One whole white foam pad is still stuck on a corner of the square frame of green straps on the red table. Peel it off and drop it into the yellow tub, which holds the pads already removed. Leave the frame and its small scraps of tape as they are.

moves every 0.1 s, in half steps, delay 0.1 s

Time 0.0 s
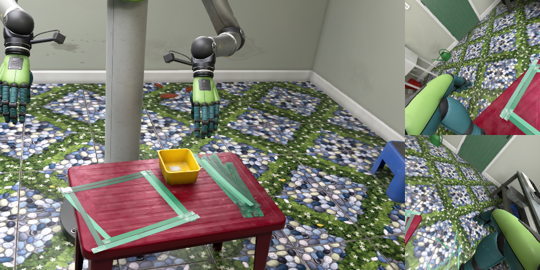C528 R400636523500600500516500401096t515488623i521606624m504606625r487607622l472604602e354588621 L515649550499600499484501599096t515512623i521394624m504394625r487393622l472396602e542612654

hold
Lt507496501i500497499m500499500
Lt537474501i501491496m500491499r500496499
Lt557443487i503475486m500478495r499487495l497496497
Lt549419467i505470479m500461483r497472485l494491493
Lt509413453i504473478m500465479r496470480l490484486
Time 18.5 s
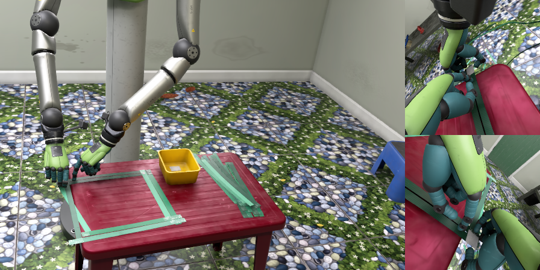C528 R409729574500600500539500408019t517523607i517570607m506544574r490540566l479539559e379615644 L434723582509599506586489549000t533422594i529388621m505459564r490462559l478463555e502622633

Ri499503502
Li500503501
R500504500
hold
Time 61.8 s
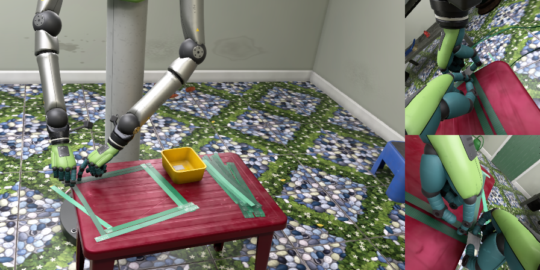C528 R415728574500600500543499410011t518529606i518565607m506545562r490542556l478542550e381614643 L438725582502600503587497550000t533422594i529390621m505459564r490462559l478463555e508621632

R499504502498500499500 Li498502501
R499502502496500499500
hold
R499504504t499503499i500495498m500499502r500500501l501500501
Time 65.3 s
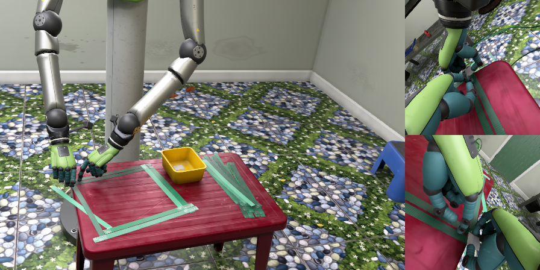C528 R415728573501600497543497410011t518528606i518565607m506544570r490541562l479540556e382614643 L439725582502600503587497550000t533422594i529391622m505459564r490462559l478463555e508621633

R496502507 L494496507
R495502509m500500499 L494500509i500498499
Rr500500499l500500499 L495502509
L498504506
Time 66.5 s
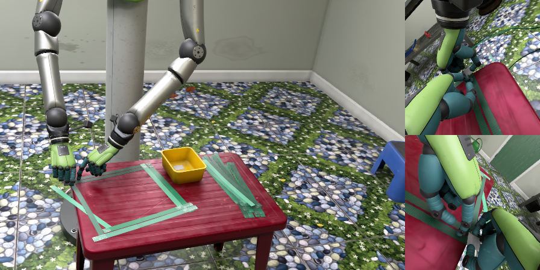C528 R414728575501600497544497410011t517528606i518564607m506544569r490541561l479540556e380616645 L438725584501600502587498550000t533422594i529388621m505459564r490462559l478463555e508622634

hold
Li499503501
Li499504502
hold
Li499505502
Rt500501500i501497499 Li499503501
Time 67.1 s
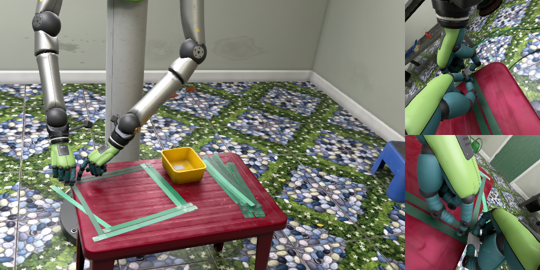C528 R414728575501600497543497410011t517528606i518565607m506544569r490541561l479540556e380616645 L438726584500600502587499550000t533422594i529389621m505459564r490462559l478463555e508622634

Rt500499500i500501500
Li499504501
R499502502t500498500i500502500 Li499505502
Rt499497500i499503500 Li499506502
Rt499495500i499504500
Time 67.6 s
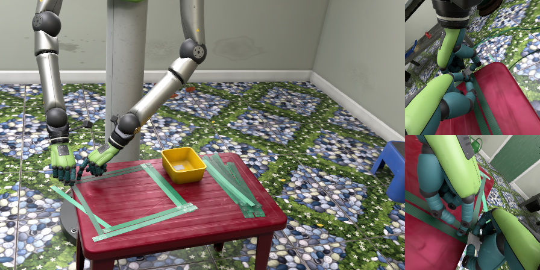C528 R414728575501600497543497410011t517528606i518565607m506544569r490541561l479540556e380616646 L438726584500600502587499550000t533422594i529388621m505459564r490462559l478463555e508622633

Rt499494501i499504501
Ri499504501 Li499506502
Rt500498500
Li499507502
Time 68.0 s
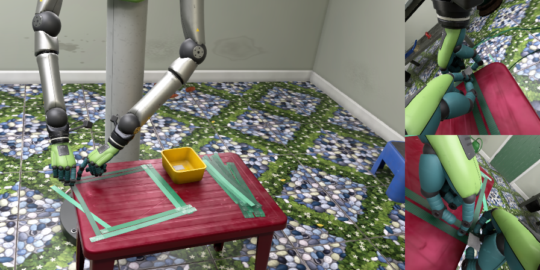C528 R414728575501600497543497410018t517523607i517569607m506544569r490541561l479540556e380616646 L438726584500600502587499550000t533422594i529389621m505459564r490462559l478463555e508622633

R498502499496500499500t500501500
R496502499491500495500i499503501 Li498507503
R496504501488500492500
R494504500486500492500 Li498508503
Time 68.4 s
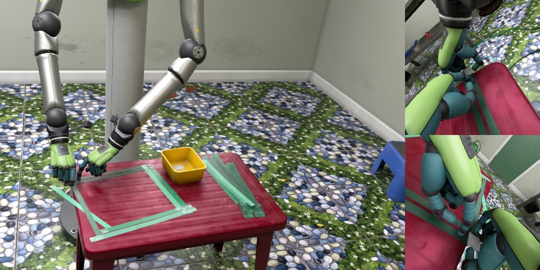C528 R414729575503600494543493410018t517523606i517570607m506544569r490541561l479540556e380616646 L437726584500600502587499550000t533422594i529389621m505459564r490462559l478463555e508622633

R496504501489500495500
R498502501494500498500i500500502
hold
hold
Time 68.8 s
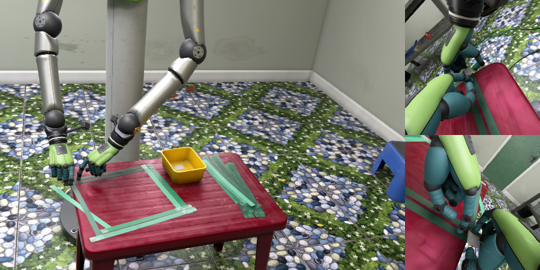C528 R414729575507599486543484411019t517524607i517571607m506544569r490541561l479540556e381616646 L437725584500600502587499550000t533422594i529390621m505459564r490462559l478463555e508622633

Ri500499501
Li498508503
Rm500500503r500499503l500499502
Rt501505500i501495500m500500505r500499505l500499504
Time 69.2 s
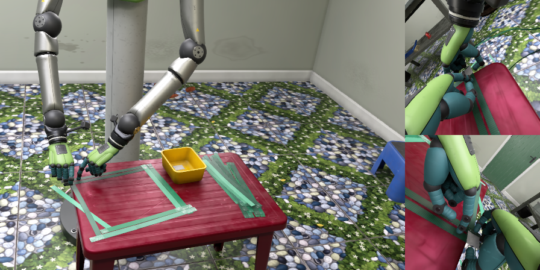C528 R414729574507599485543484411019t517523607i517570608m506544569r490541561l479540556e381616646 L437725584500600502587499550000t533422594i529390621m505459564r490462559l478463555e508622633

hold
Ri500495500m500500502r500500502
Rt500502500i500495500
Ri500495500
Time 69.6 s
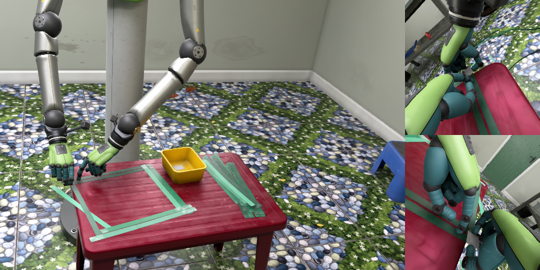C528 R414729574507599485543484411012t517528607i518567607m506544574r490540566l478539559e381616646 L437725584500600502587499550000t533422594i529390621m505459564r490462559l478463555e508622633

Rt500497499i500499500
Rt500501499i500497499m500500499r500500499l501500499
Rt500505498i501495498m500500497r500500497l501500497 Li498508502
Rt500507498i501493497
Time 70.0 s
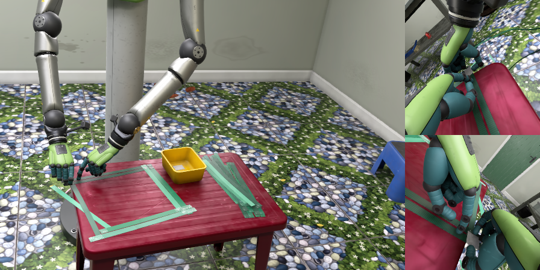C528 R414729574507599485543484411012t517528606i517565607m506544573r490540566l479539559e381616646 L437725584500600502587499550000t533422594i529390621m505459564r490462559l478463555e508622633

Rt500505498m500500497r500500497l501500497
Rt501506498i502491497m500500497r500500497l501501497
Rm500500497r500500497 Li499509503
Ri501491497m500500497r500500497l500500498
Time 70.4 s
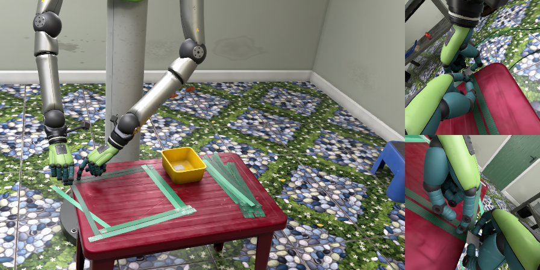C528 R413729574507599485543484411010t517529605i518565607m506544569r490540561l479540555e381616646 L437725584500600502587499550000t533422594i529390621m505459564r490462559l478463555e508622633

Rm500500497r500500497l500500498
Ri501492497m500500497 L505512503
Rt500502500i501496499m500500499r500500499
R498502501t500499500i501500500m500500502r500500502l500500501
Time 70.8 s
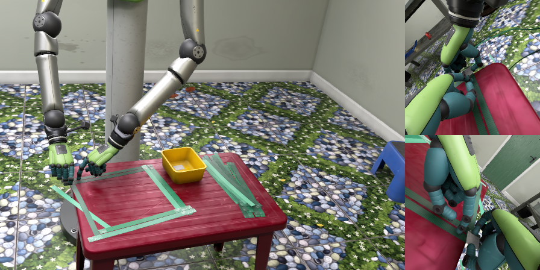C528 R414729574507599486543484411010t518529605i518565608m506544566r490540558l479540553e380616646 L437725584500600502587499550000t533422594i529390621m505459564r490462559l478463555e508622633

R498502501498502499500i500501500r500500502
R499504502495506497500t500498500i500502500
R499504502491508495500t500497500i500502500
R498504499491508495500
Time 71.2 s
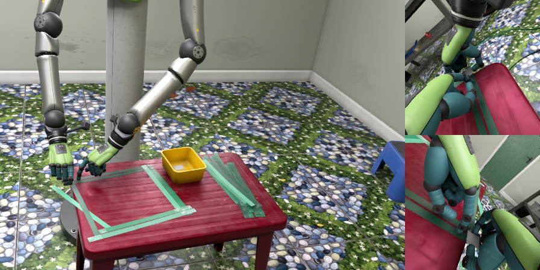C528 R413729574508598482540481411012t518528605i518566607m506544568r490540560l479540554e381616647 L437725584500600502586499550000t533422594i529390621m505459564r490462559l478463555e508622634

R500504500494506498500t500499500i500502501
R500502500i499502501 Li499508503
hold
R500502500500500500500i499502501
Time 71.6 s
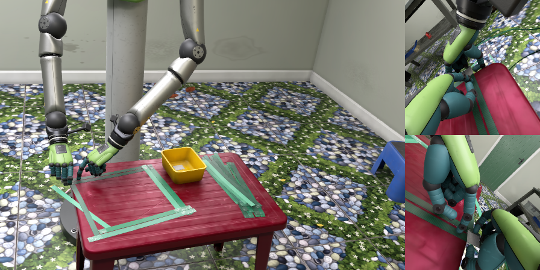C528 R413729574509597478537477410015t518526606i518567607m506544568r490540560l479540554e385617647 L437725584500600502586499550000t533422594i529391622m505459564r490462559l478463555e508622634

Rt500500501i499502502m500500503r500500502l500500502 Li499507502
Rt500504501i500497502m500500506r500500506l500499506
Ri500496501m500500506
Rt500504500i500496501
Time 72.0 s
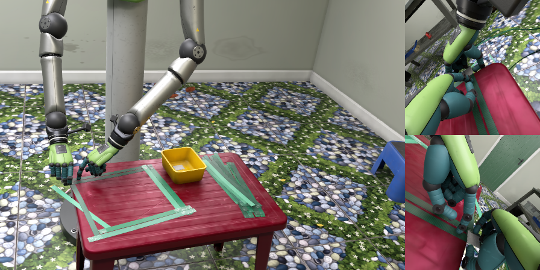C528 R413729574509597478537476410012t518528607i518566607m506544572r491540564l479539558e385617647 L437725584500600502586499550000t533422594i529390621m505459564r490462559l478463555e508622634

Rt499499500i500496501
hold
Rt500500499i500500501
Rt500504498i500498499m500500499r500500499l500500499
Rt501507498i501495498m500500497r500500497l501500497
Rt501508497i501493497
Rm500500497r500500497l501501497
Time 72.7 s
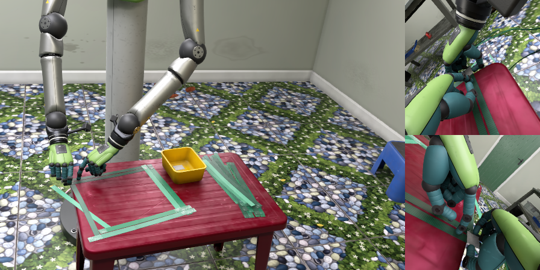C528 R414729574509597478537476410011t517528606i518565607m506544573r490540565l479539558e385617647 L437725584500600502586499550000t533422594i529390621m505459564r490462559l478463555e508622634

Ri501492497m500500497r500500497l501501497
Rm500500497
Rm500500497r500500497l500500498
Rm500500497l500500498
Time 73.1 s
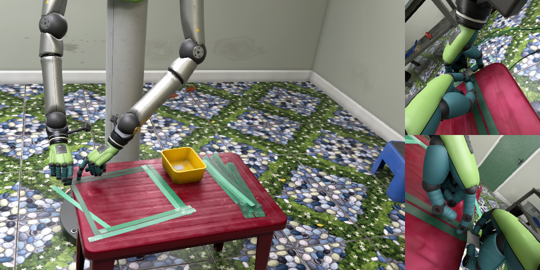C528 R414729574509597478537476410010t517529606i518565607m506544569r491540561l480540554e385617647 L437725584500600502586499550000t533422594i529390621m505459564r490462559l478463555e508622634

Rm500500497r499500497l500500498
Rt501512495i502486494m500500497r499501498l500501499
Rt502519491i504480489m500501498
Rt502520491m500501498l500501499
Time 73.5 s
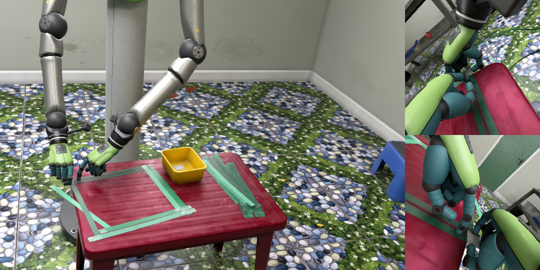C528 R414729574509597478537476410010t517530605i517565607m506544565r490540558l479540552e385617647 L437725584500600502586499550000t533422594i529390621m505459564r490462559l478463555e508622634

Ri504479489r500501499l500501499
Rt503517494
R501504502504500501500i503479488m500500499r500501499 Li500507503
R501502502507500504500
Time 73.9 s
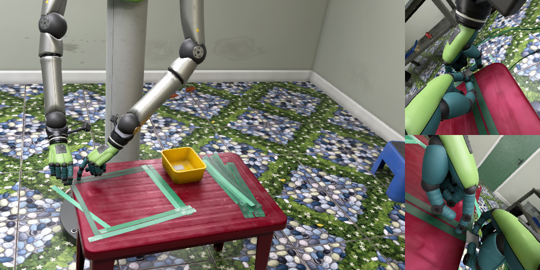C528 R413729574509597478537476410008t518532604i519565608m506545563r490541557l478541551e385617647 L437725584500600502586499550000t533422594i528390621m505459564r490462559l478463555e508622634

hold
R501502502506500502500r500501499 L505512503i500506502
R501502502506500502500 Li500505502
Ri503479486r500501499
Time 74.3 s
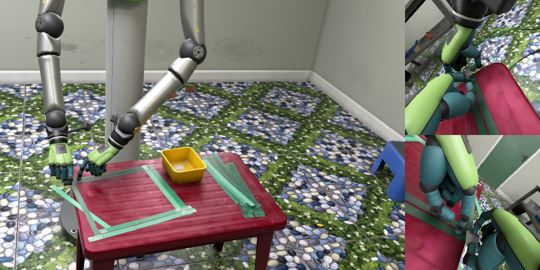C528 R413729574507598482537481409008t518532605i519565608m506545563r490542556l478541551e382617648 L437725584500600502586499550000t533422594i529391622m505459564r490462559l478463555e508622634

R501504502502500501500 Li500505501
Li501505501
Li501504501
Li500506502
hold
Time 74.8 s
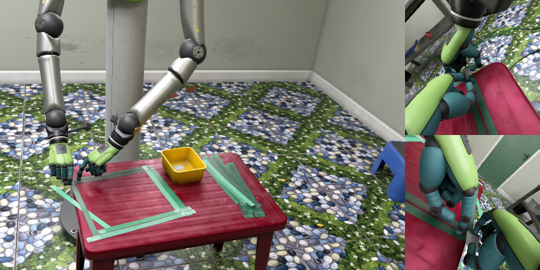C528 R413729574507598483538482409008t517532605i518565608m506545563r490543556l478541551e381617648 L438725584500600502586499550000t533422594i529390621m505459564r490462559l478463555e508622634

hold
R499502502 L503510503
L504506501
R500502500 L502500501
L502496501
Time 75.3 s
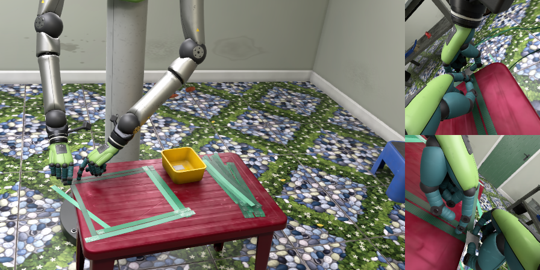C528 R413729574507598483538482409008t517532605i518564608m506545563r490543556l478541551e381617648 L438725584501600502586498550000t533422594i529390621m505459564r490462559l478463555e508622634

Rt502518490i504481488 L502496499i500506502
Rt502518490i504483491 L506498493
Rt501515492i502486494m500500501 L507500489
Rt501512495i502489496r500500501 L507502489i499502500
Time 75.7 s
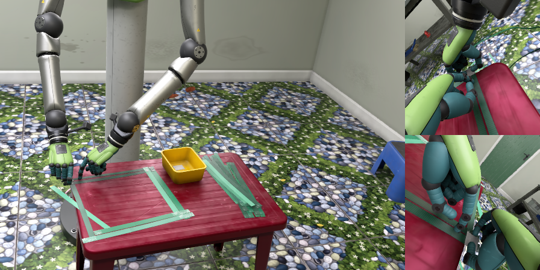C528 R413728574507598483538482409005t518533606i518561606m506545563r490543556l478541551e381617648 L438724583502600503587497550000t533422594i530394623m505459564r490462559l478463555e508622634

Rt501508496i502491497m500500502r500500502l500500501 L506506493
Rt500505497i501494498m500499503r500499503l500499502 L503508497i499499500
R499504504t500501498i500497499m500499504r500499503l501499503 L502510499i499499500
L502510499i498498500
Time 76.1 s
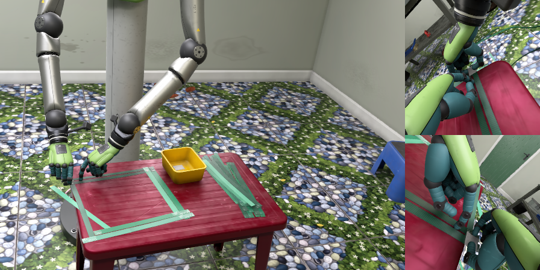C528 R413728574507598484537482409005t518533606i518561607m506544566r490542558l478541553e381617648 L439725582502600503587497550000t533422594i529393622m505459564r490462559l478463555e508621632

Rt500501499m500500503r500499503l501499503
L502506501i499498499
hold
Li499499499
hold
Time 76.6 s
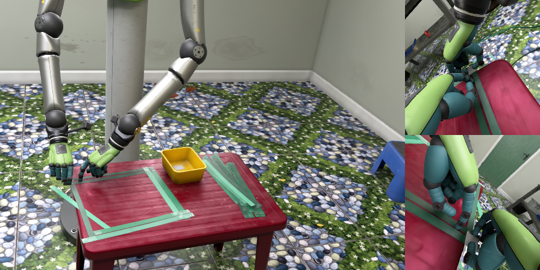C528 R413728574507598483537482409004t518533605i518561606m506544569r490541562l479540556e381617648 L439725582502600503587497550000t533422594i529391621m505459564r490462559l478463555e508621632

Rm500500502r500500501
L500504500
Rm500500501 L500500500i500500501
L498494499
Rm500500499r500500499 L496488501i500501501
L493486504
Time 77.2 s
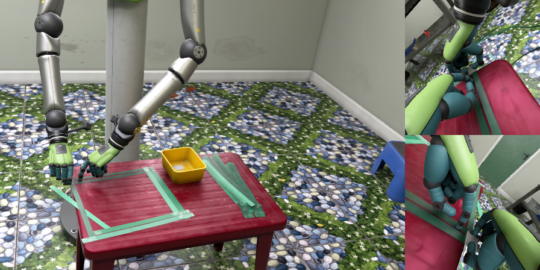C528 R413728574507598483537482409004t518533605i518561607m506544571r490541563l479540556e381617648 L439725582502600503587497550000t533422594i528390621m505459564r490462559l478463555e508621632

Rm500500499l500500499 L492492506i501500500
Rm500500499r500500499 L492498506
Rm500500498r500501498 L495506505
Rl500501499 L497510503
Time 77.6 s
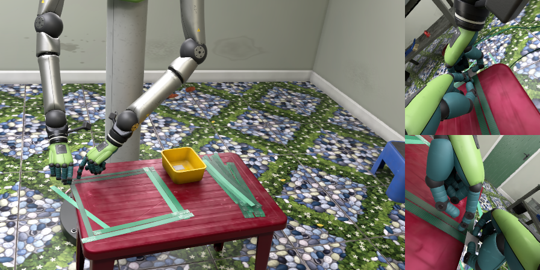C528 R413728574507598483537482409004t518533605i518561607m506544569r490541562l479540556e381617648 L437723583503600503587496550000t533422594i529391622m505459564r490462559l478463555e508622634

L499512502
Rm500500499l500501499 L502514501
Rr499500499 L504514501
Rl500500499 L505516503
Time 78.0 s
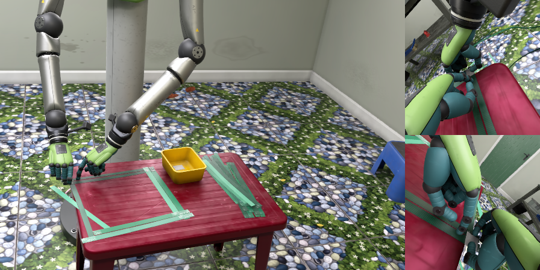C528 R413728574507598483537482409004t518533605i518562607m506544568r490542560l478541555e381617648 L437725583502600503586497550000t533422594i529390621m505459564r490462559l478463555e507622633

Rm500501499 Li499501500
Rr500500499 L504514501
Li499503501
L504512501
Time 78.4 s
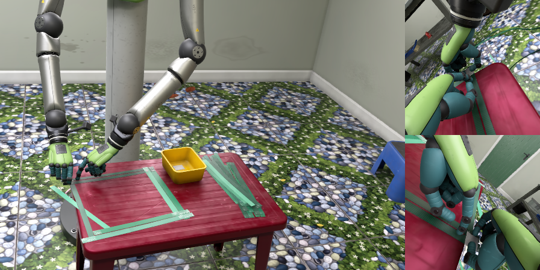C528 R413728574507598484537482409005t518533605i518562607m506544566r490541559l478541554e381617648 L437725583500600502587499550000t533422594i529388620m505459564r490462559l478463555e508622633

Li499504502
Rm500499501r500500501l501500501 Li499505502
Rm500499502r500500502l501499502
Rm500499503r500500503 Li499506502
hold
Rm500500502l500500501 Li499506502
Li498507503
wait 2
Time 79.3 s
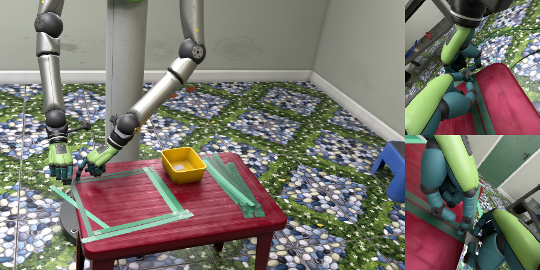C528 R413728574507598484537482409004t518533605i518562607m507543570r490541562l478540556e381617648 L437725583500600502587499550000t533422594i529388621m505459564r490462559l478463555e507622633

R501502502500500500500 Li498507503
R501504502504500501500 Li499508503
R501504502509500505500
R501502502511500505500
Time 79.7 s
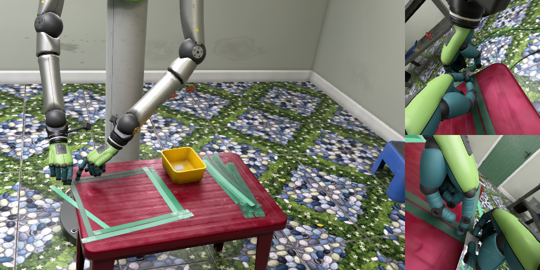C528 R413729574506599486537485409004t518533605i518562607m507543570r490541562l478540556e381617648 L437725583500600502587499550000t533422594i529389621m505459564r490462559l478463555e508622633

R501502502511500505500
R502502501511500505500
R502502501510500503500 Li498508502
R501502502
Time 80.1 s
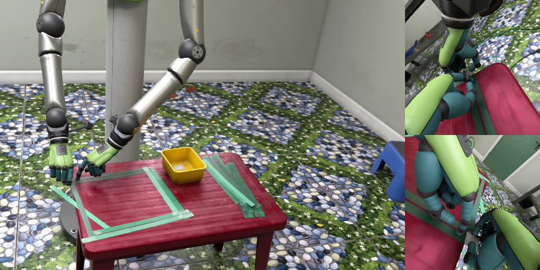C528 R413729574502600494537494407004t518533605i518562607m507543570r490541562l478540556e382618649 L437725583500600502587499550000t533422594i529389621m505459564r490462559l478463555e507622633

R501502502502498501500
Li498508503
hold
hold
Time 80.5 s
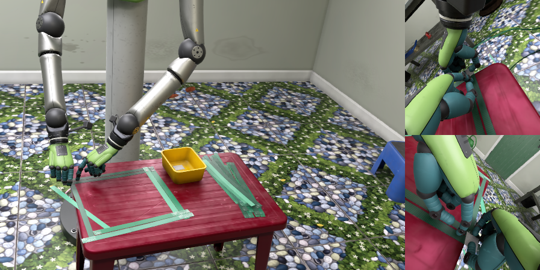C528 R413729574502600496538495408004t518533605i518561607m507543570r490541562l478540556e382617649 L437725583500600502587499550000t533422594i529390621m505459564r490462559l478463555e507622633

R501500502
R501498502
R501496502 Li498508503
R501494502t500503499i500496499r500499501
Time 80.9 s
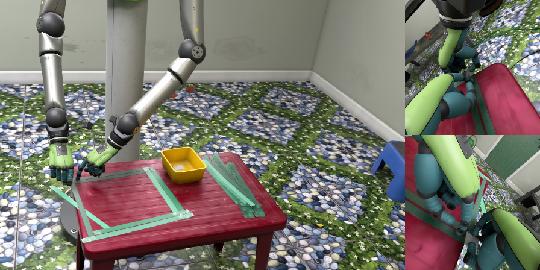C528 R413728574502600496538496408004t518533606i518561607m507543570r490541562l478540556e382618650 L437725583500600502587499550000t533422594i529390621m505459564r490462559l478463555e507622633

R502494501
hold
Li497507502
hold
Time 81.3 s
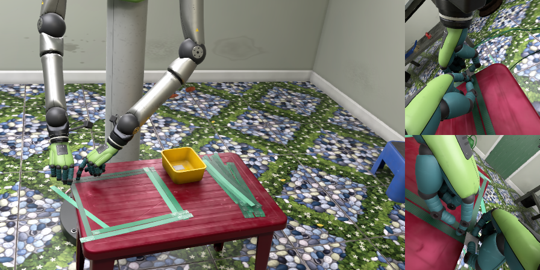C528 R413728575501600496538496408004t518534607i518561608m507543570r490540563l478540556e382619652 L437725583500600502587499550000t533422594i529391622m505459564r490462559l478463555e507622633

hold
R501492496498500499500
R502490494 Li497507502
R502486494497500497500t500503498i501495498
R502486494495500497500
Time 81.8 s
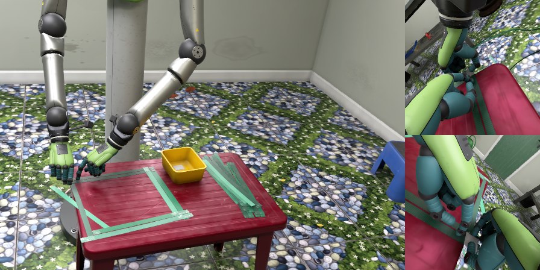C528 R413728574501600495538495408004t517533607i518561608m507543570r490540563l478540556e383619653 L437725583499600502587500550000t533422594i529391622m505459564r490462559l478463555e508621633

Rt501504498
Ri501495497 Li497507502
hold
hold
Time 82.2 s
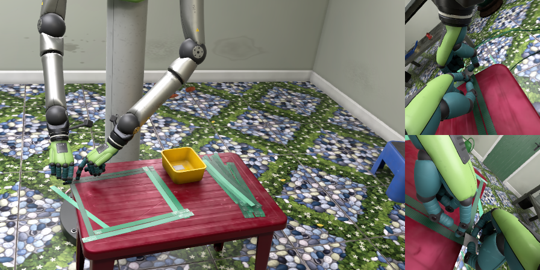C528 R413726574502600493538493408003t517533607i518560609m507543570r490540563l478540556e382620654 L437725583499600502587500550000t533422594i528390621m505459564r490462559l478463555e508621633

R502496499497500497500 L508518502
R502496499493500496500 L508520502i498508503
R502494499491500495500 L508522502
R501494498491500495500 L508524502
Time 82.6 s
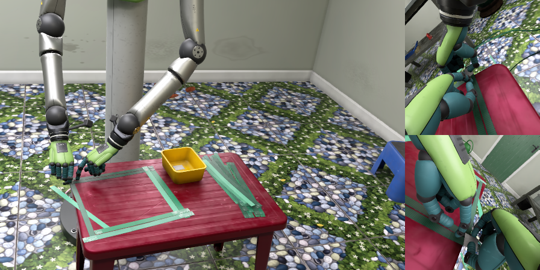C528 R413726574503599490538490408003t517534607i518560609m507543570r490540563l478540556e381620654 L437725583499600501587501550000t533422594i528390621m505459564r490462559l478463555e508621632

Rt501505497i501495496 Li499507503
hold
Rt500503499i500497499
R499502502t500498502i500500502m500500504r500500503l501499503
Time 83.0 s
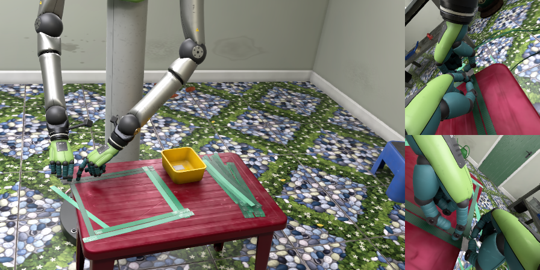C528 R414725573505599486537485408000t518538604i519555606m507543570r490540563l478540556e379620654 L437726583498600501587501550000t533422594i528391622m505459564r490462559l478463555e508621632

Rt499500502i500498502 Li500506502
Rt499502502i500497502
Rt499497500i499505500l500500501 L506518502
R496502501502500501500t500490502i498512500 L504512501i500505501
